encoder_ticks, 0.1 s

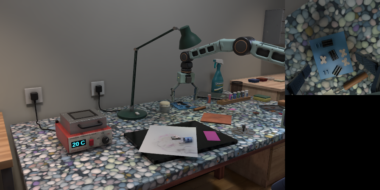R joints -13 68 -2 39 -1 69 29, 730 144 790, 9 -3 -100, -28 -96 0, 138. Torso joints 262. Base. Camera -431 1159 1176, 83 -51 -22, -52 -85 0
1896,2825,2025,2486,2039,2829,2380,138,262,0,0,2048

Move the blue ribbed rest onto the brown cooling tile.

1898,2837,2025,2480,2040,2817,2379,138,262,0,0,2048
